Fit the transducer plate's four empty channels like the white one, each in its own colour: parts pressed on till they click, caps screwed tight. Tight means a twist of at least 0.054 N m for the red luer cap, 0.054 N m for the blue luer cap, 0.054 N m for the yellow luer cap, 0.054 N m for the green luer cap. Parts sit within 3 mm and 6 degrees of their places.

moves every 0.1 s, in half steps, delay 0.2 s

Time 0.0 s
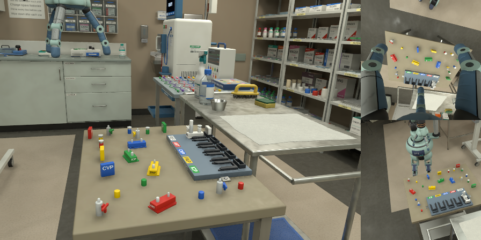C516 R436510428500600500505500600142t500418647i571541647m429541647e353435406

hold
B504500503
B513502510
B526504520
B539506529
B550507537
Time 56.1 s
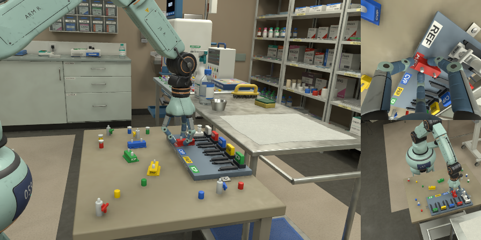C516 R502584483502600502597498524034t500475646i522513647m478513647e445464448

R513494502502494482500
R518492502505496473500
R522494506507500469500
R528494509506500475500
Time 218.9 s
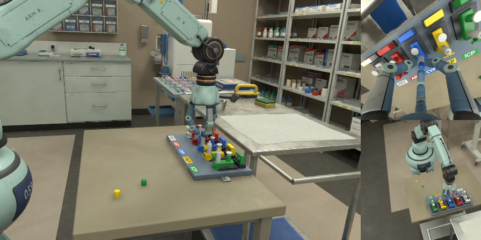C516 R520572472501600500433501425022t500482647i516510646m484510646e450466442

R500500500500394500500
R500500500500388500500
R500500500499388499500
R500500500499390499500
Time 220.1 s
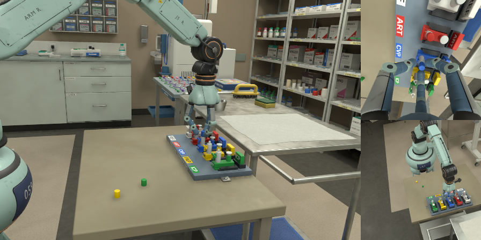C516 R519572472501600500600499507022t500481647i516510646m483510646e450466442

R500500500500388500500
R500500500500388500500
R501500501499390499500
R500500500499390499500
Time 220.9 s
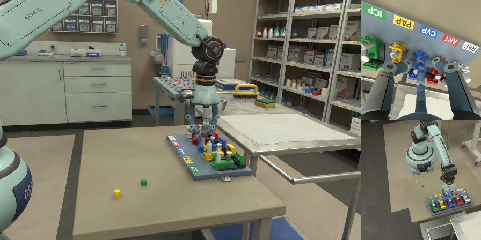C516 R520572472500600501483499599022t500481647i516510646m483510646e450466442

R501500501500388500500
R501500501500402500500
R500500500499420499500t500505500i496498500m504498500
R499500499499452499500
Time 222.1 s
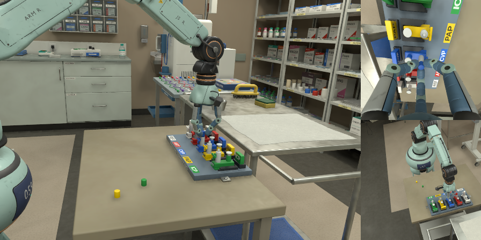C516 R520572472500600500402500519011t500487647i512507647m489507647e450466442

hold
hold
R500500500500518500500
R501500501500540500500
R503502500500564500500
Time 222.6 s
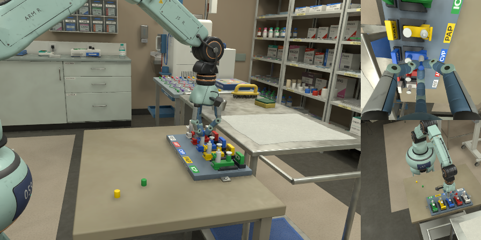C516 R520572472500600500402500520009t500489646i511506646m489506646e450466442

R503502500500582500500
R503502500499596501500
R500502500499606501500
R500502500500608500500
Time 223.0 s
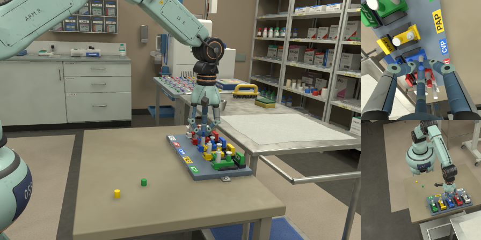C516 R520572472500600500425500566009t500489646i511506646m489506646e451467442

R500502500499608499500
R500502500499608501500
R499502501500608500500
R500502500500608500500
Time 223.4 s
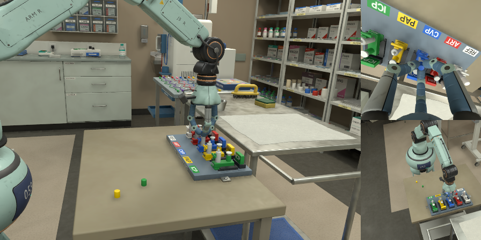C516 R520573472500600499496501600009t500489646i511506646m489506646e451467442

R499500501500608500500
R499502501500608500500
R499502501500608500500
R500502503499608501500
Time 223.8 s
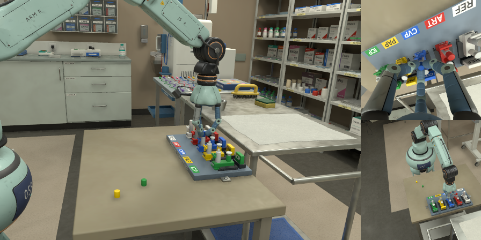C516 R520573472499600499569502572009t500489646i511506646m489506646e451467443

R500502503499608501500
R500502503499608499500
R500502500499610499500
R500502500500608500500
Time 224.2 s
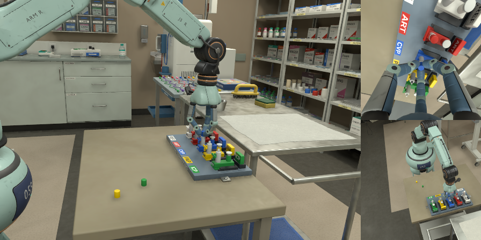C516 R520573472498600499600502500009t500489646i511506646m489506646e452468443

R501502501500608500500
R501502501500608500500
R501502501500610500500
R501502501500608500500i483494491m512489492
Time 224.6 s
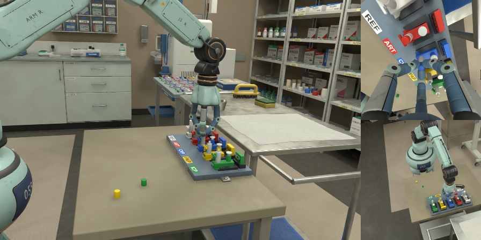C516 R520573472498600500569501428009t500489646i512505646m490508645e452468443

R503502503500606500500i482496491
R504502502500596500500i481498491m510485492
R503500500499580499500i481500491m509483492
R500500500499548499500i482501492m508481492
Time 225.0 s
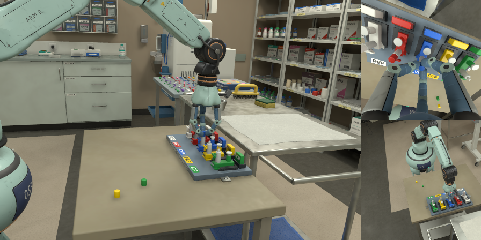C516 R520573473498600501497501400009t500490646i512502645m493512645e451468442

R500500500500518500500t501510495i485504494m505481493
Rt501511494i482504493m506479492
Rt501512494i481504492m507478491
Rt501509495i487499494m508486493
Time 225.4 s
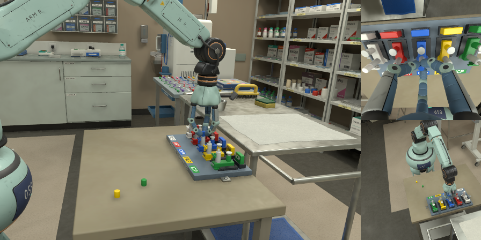C516 R520573473499600501469501405008t500489646i511501645m492511645e451468442

Rt500503498i495501498m503495498
Rt500499500i501500500m500501500
Rt500497500i503502500m497502500
Rt500495500i504503500m495502500
Rt500492500i505507500m492500500
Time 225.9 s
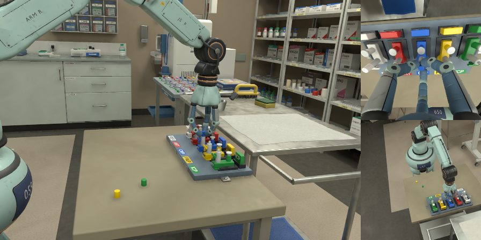C516 R520573473499600501469501405011t500488646i513501645m491513646e451468442

Rt500494500i503507501m493498500
Rm496497500
Rm498498501
hold
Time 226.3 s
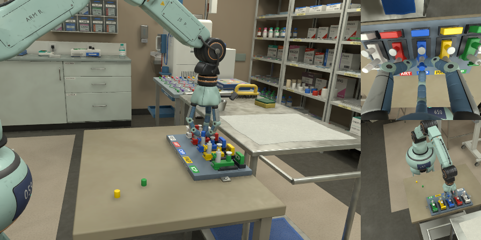C516 R520573473499600501469501405023t500480646i517508646m484512646e451468442

Ri500501501
Rm500499500
hold
R500498500
R500482500
R497464497500496500500t500499501i501501500m499500500
R482452478500478500500
R462452454500456500500
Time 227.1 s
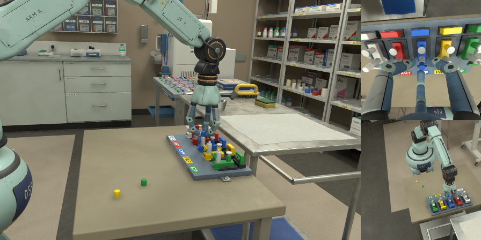C516 R520571473499600501469501405024t500480646i517510647m482510647e451467442

R444470429500438500500
R433488415499426499500
R428498409499420499500
R428500409500420500500
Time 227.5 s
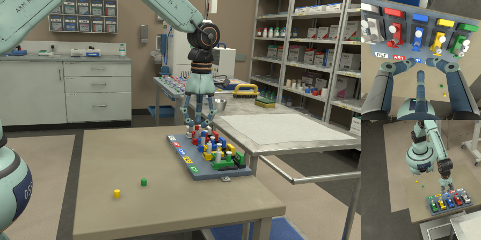C516 R513563464499600501497501400026t500479647i518510647m482510647e443456436

R428500409500420500500
R428500409497420500500
R428500409497420500500
R428500409499420501500
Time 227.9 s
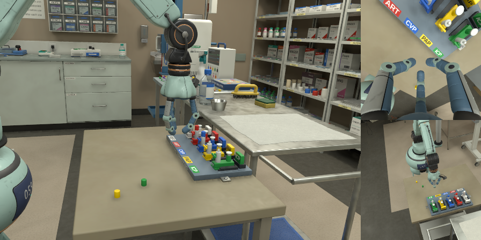C516 R497563444500600501554501416026t500479647i518511647m481510647e432445427

R428498409499420501500
R429502407497420500500
R432514413497420500500
R436530417497422500500
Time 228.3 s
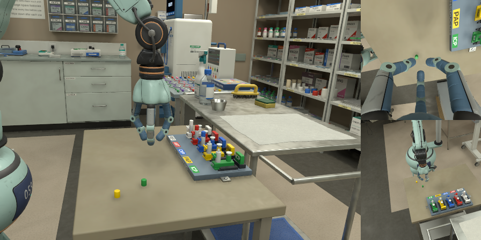C516 R481562424500600501592500460026t500479647i518511647m481510647e420438419

R450552435497434500500
R466568455497450500500
R484562477499472501500
R496544493
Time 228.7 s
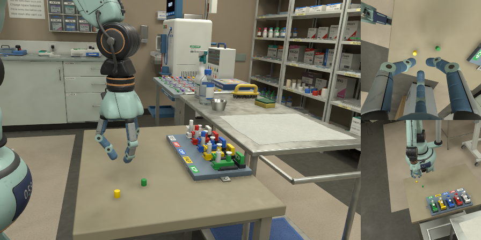C516 R468569407501600501599499514026t500479647i518511647m481510647e416436414

R500522500
hold
R500500500
hold
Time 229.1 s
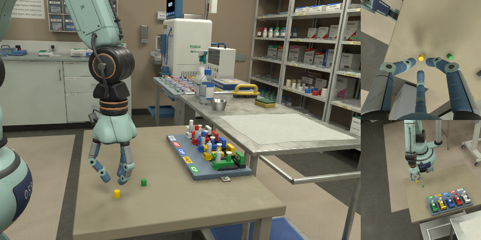C516 R466579404501600500596499526026t500479647i518511647m481510647e424440412

hold
R501518501
R501536501
R503542500
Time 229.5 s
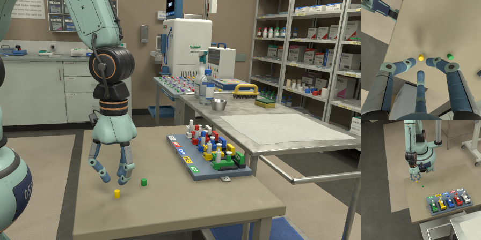C516 R466579404501600500597499526026t500479647i518511647m481510647e424440412

R501536499
R500524500
R500512500
hold
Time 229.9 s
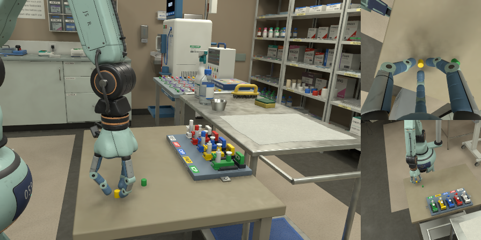C516 R466588404500600500597500526026t500479647i518511647m481510647e432444412

hold
R500500500t500506500i495497500m505498500
hold
Rt500506500i495497500m505498500
Rt500506500i495497500m505497500
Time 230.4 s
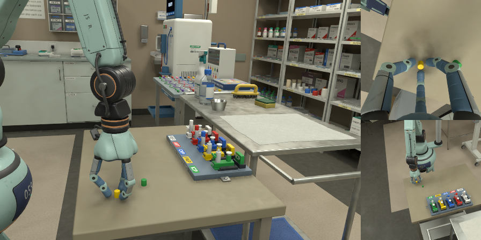C516 R466588404501600500597499526025t500480647i517510647m482510647e434445411

Rt500506500i495497500m505497500
Ri495497500m505497500
Rt500504498i495497497m504498498
Rt500507495i490494493m509495494
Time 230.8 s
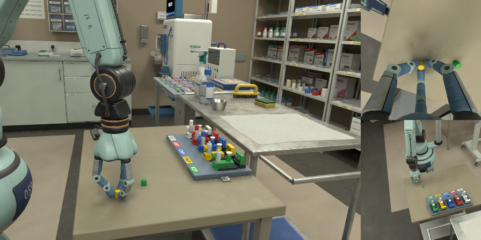C516 R466588404501600500597499526012t500487648i512507648m488507647e434445411

Rt500511493i486491490m514492491
Rt500512494i485491491m514492491
hold
Rt500511495
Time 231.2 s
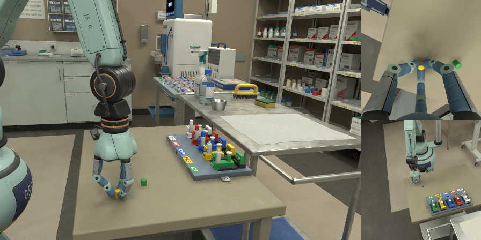C516 R466588404501600500597499526009t500489646i511506647m489507647e434445411

hold
hold
R500480500
R503458503500496500500
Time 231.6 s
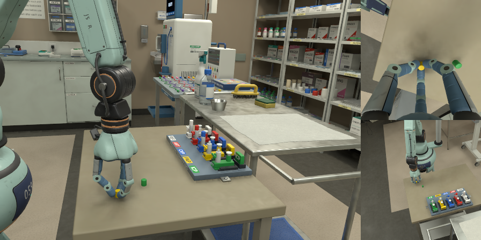C516 R466589404501600500597499526009t500489647i511506647m489506646e434445411

R511440512500474500500
R525432523500452500500
R539436535500432500500
R548448545499418501500
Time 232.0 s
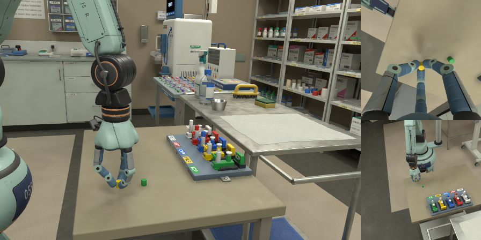C516 R467581405501600500594499534009t500489647i511506647m489506646e427441413

R556462551499412501500
R562474554500412500500
R562488557500412500500
R565496560500410500500
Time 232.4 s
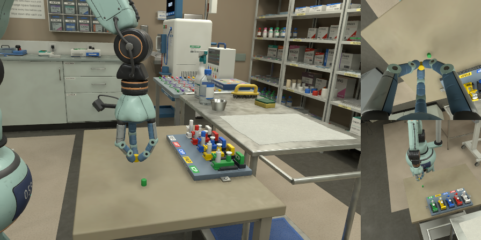C516 R477569414500600500560500580009t500489647i511506647m489506646e422439417

R565500560500412500500
R565502557500412500500
R563502559500412500500
R565500560503412500500
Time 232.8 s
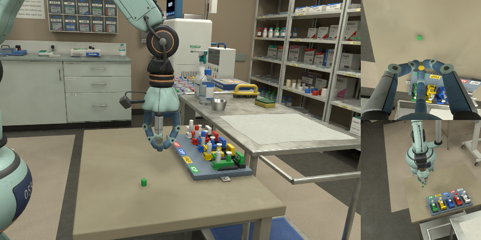C516 R491567427500600499498501600009t500489647i511506647m489506646e430443421

R563500559503414500500
R565500557500412500500
R563500559500412500500
R563502559501412499500
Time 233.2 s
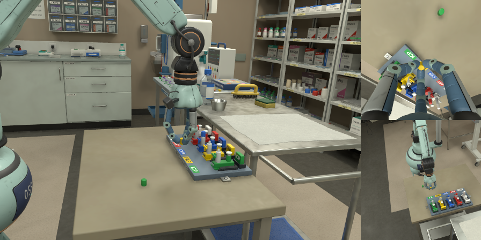C516 R505567440499600500437499578009t500489647i511506647m489506646e439450426

R559502554501416499500
R551502548501428499500
R534510534501452499500
R518516516501474499500
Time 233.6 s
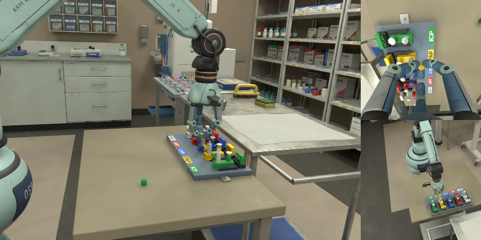C516 R519567452499600499403499524009t500489647i511506647m489506646e448459432

R507512504500488500500
hold
R500502500501500499500
hold
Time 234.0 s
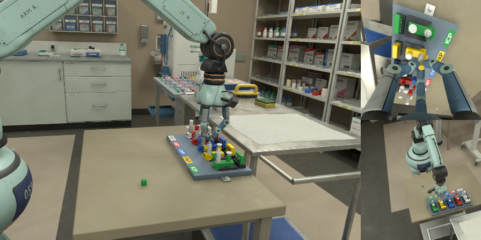C516 R524569457499600499400499499009t500489647i511506647m489506646e452465435

hold
hold
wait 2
R500502500497500500500
R500506500
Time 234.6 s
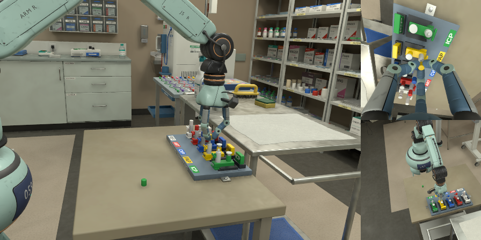C516 R524570457500600500400500499009t500489647i511506647m489506646e451464435

R500508500
R500506500
R500504500
hold
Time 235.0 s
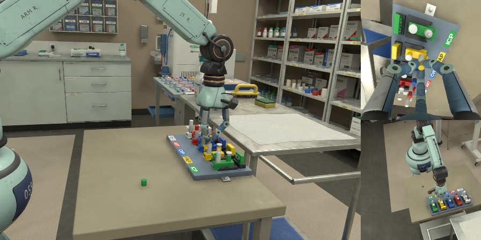C516 R524571457500600499400500499009t500489647i511506647m489506646e452465435

hold
hold
R500502500i485493491m514493492
R501506499500504500500
R501504499500522500500
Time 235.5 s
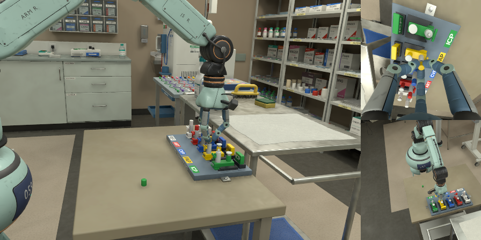C516 R524571457500600499400500499009t500489647i511506647m489506646e452465435

R503502500500542500500
R503502500500568500500
R503502500500590500500
R501502501500606500500
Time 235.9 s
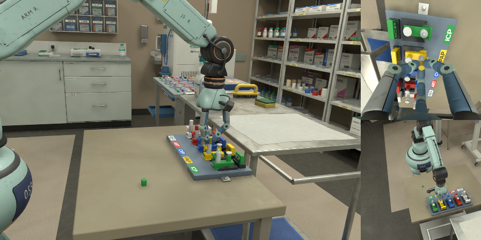C516 R524572456499600499402500521009t500489647i511507647m489507646e452466435

R501502501499614499500
R500502500499616499500
R500502500500616500500
R500502500500618500500
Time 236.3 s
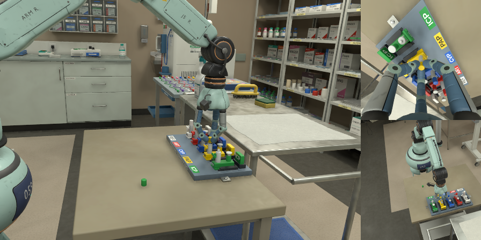C516 R524572456499600499447501585009t500489647i511507647m489507646e453466435

R499502501500618500500
R499502501500618500500
R499502501500618500500
R499502501500620500500
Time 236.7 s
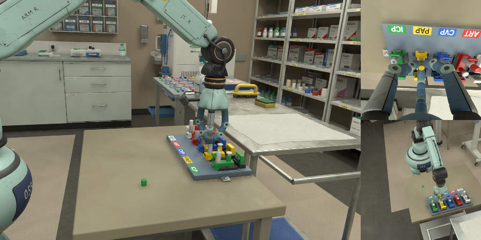C516 R524572456499600500530501595009t500489647i511507647m489507646e453466435

R499502501500618500500
R501502501500618500500
R501502501500616500500
R500502503500618500500
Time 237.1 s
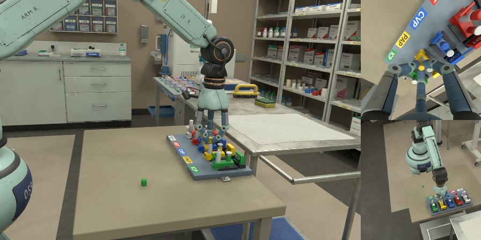C516 R524572457499600500593501537009t500489647i511507647m489507646e453466435

R500502503500618500500
R501502501500620500500
R501502501500618500500
R501502501500618500500
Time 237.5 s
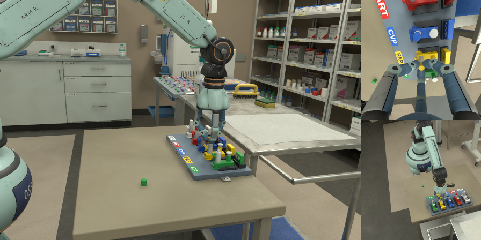C516 R524572457499600500588501452009t500489647i511507647m489507646e452466435

R501502501500618500500
R501502501499618499500
R501502501499620499500
R501502501500618500500
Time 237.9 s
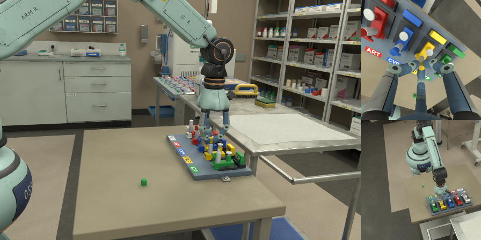C516 R524572457500600500520500402009t500489647i511507647m489507646e453466435

R501502499500616500500
R501502499500604500500
R500502500500586500500
R500502500500550500500
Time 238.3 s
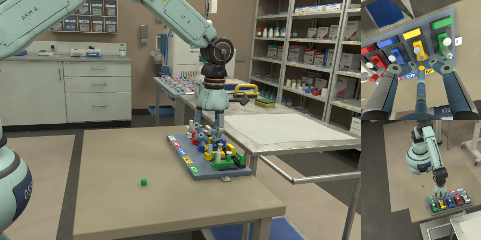C516 R525572457500600500438500421009t500489647i511507647m489507646e453466435

R500502500500518500500
hold
hold
Rt500508496i488495494m510494494
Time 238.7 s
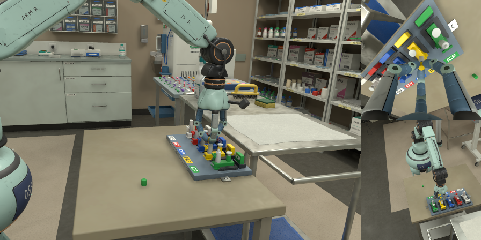C516 R525572457500600500417500445009t500489647i511507647m489507646e453466435

Rt500503499i496498498m504498498
Rt500499500i501500500m499501500
Rt500497500i503501500m497501500
Rt500496500i503502500m497502500
hold
Rt500497500i501501500m499500500
hold
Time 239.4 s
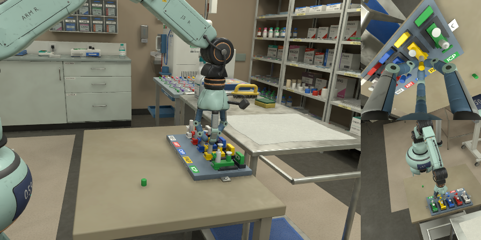C516 R524573457500600500417500445016t500486647i514508647m486509646e453466435

R500500500500496500500t500497500i501501500m498500500
R499498499500480500500
R497496500501460501500t500498500
R497496500501436501500i501500500
